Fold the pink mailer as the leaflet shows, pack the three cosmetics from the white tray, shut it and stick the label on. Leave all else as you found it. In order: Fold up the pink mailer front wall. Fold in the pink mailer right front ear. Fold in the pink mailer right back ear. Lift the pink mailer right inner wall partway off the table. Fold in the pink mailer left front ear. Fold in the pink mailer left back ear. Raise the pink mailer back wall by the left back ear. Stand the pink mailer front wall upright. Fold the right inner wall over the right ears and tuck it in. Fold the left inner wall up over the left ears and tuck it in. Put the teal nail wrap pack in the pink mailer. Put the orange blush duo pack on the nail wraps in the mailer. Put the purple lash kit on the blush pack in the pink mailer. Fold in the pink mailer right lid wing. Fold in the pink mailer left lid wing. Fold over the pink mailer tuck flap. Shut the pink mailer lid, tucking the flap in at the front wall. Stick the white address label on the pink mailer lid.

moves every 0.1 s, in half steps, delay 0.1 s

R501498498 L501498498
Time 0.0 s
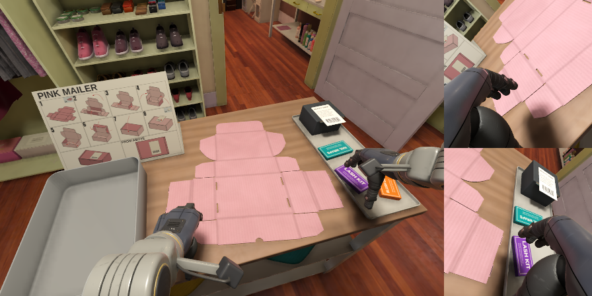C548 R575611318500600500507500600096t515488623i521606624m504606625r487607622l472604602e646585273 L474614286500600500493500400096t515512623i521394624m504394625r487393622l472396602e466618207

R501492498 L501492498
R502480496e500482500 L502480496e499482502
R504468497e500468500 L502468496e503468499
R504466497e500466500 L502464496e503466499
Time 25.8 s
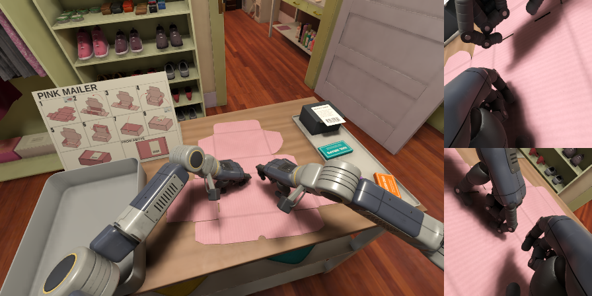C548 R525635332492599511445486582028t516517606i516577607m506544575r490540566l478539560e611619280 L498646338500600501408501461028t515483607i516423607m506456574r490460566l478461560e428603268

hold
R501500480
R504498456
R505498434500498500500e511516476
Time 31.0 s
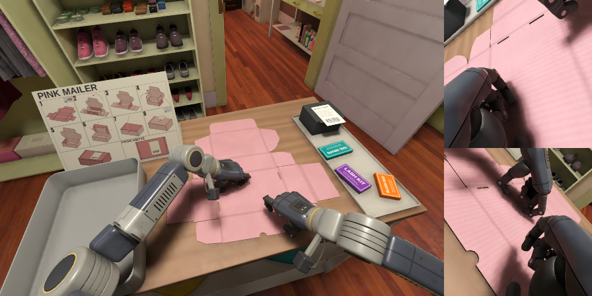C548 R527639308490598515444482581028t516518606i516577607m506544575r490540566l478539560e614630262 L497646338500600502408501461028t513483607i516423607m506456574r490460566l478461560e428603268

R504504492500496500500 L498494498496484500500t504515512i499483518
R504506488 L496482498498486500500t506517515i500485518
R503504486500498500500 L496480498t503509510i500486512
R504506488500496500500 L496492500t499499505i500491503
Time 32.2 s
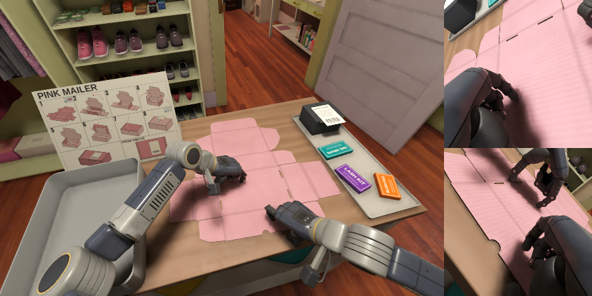C548 R529645303489598514440483578028t516517606i516577607m506544575r490540566l478539560e618632254 L496642339500600500411500454048t515497624i515411624m506456574r490460566l478461560e427601267

R500512504500500500500 L500532498
R500508502 L500534498t498498500
R500504502
Rt501499500
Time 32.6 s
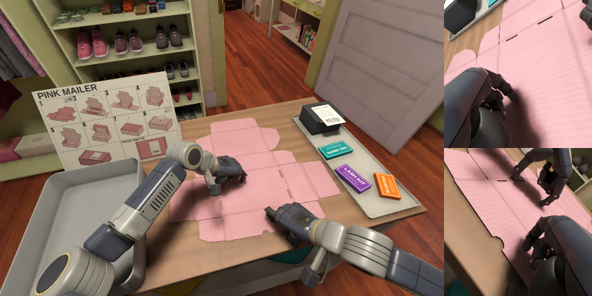C548 R529646304489598514440482578028t515518606i516577607m506544575r490540566l478539560e618631253 L496642339500600500411500453048t514497623i515412624m506456574r490460566l478461560e427601267

Lt498497499
R500504504
R507508514494498494500 L498536498t499496499i501498500
R511510522490498490500 L498540498
R507508528492498494500 L500544500t499496500i501499501
R501506530 L500546500
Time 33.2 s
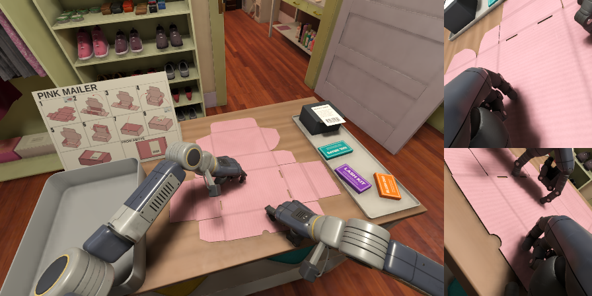C548 R530646306493599509439489578028t517517606i516577607m506544575r490540566l478539560e618630258 L496642339500600501412500453048t514496623i515410623m506456574r490460566l478461560e427601267

R499506528
R499506524t499499500 Lt498496500
R501504520
R501504518t497501500 L500546500498502500500t498496500
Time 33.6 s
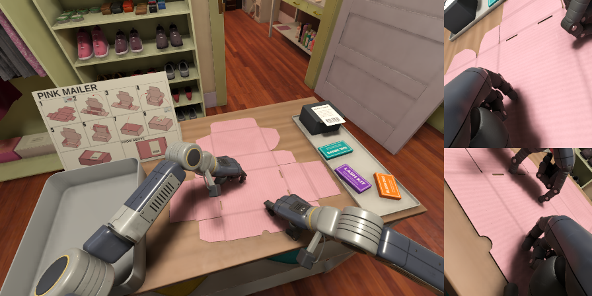C548 R530646309493599508439489578031t518515607i516577607m506544575r490540566l478539560e617629260 L496642338500600501412500453048t514496623i515410624m506456574r490460566l478461560e427601267

R501502516 Lt499496500
R501498514t496503499
R501496514t495504499
R500494512t495504498
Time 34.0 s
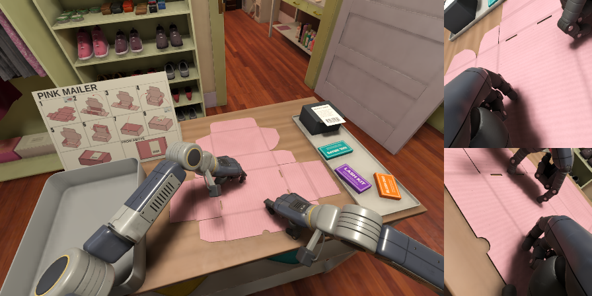C548 R530646310493599508439489578032t518514608i516577607m506544575r490540566l478539560e617629261 L496642339500600501411500453048t514496623i514411624m506456574r490460566l478461560e427601267

Rt495505498 L500548498i502500501
hold
Rt495505497
Rt496506497
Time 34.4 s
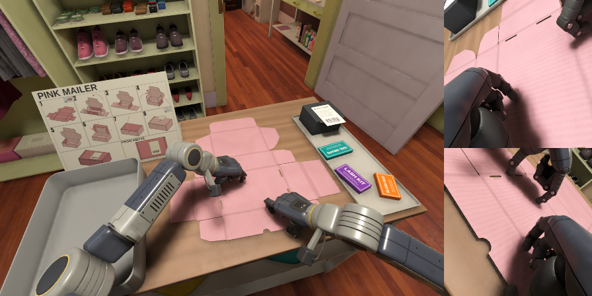C548 R530645309493599508439489578031t517515608i516577607m506544575r490540566l478539560e617629261 L496642339500600501412500453047t515496623i514410624m506456574r490460566l478461560e427601267

R499498514t496506497
R499486516
R497472522502498502500
R495460532504498502500t497505497 Li503500500
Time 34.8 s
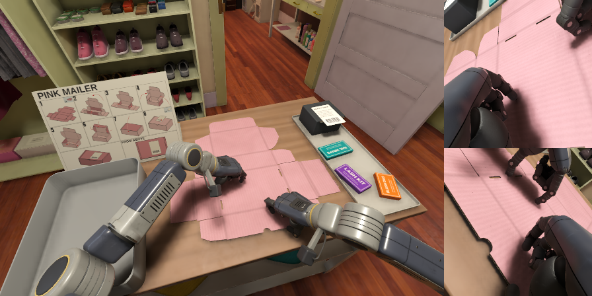C548 R530644310493599508439489578029t515516607i516577607m506544575r490540566l478539560e617629262 L496642339500600501412500453047t515496623i514410624m506456574r490460566l478461560e427601267

R494454540504500502500
R490456550502500502500t498506496
R488464561502500502500 Li504502501
R487478569t499505497
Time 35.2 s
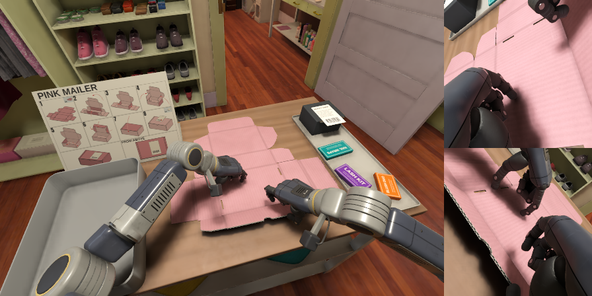C548 R529633317492599511438487578028t514518606i516577607m506544575r490540566l478539560e615622273 L496642339499600501412500453047t514495623i514409623m506456574r490460566l478461560e427601268

R485494573
R487506573t500500499e493478532 Li503503501
R491514568t500499500 Li502504501
R492522556t501497500
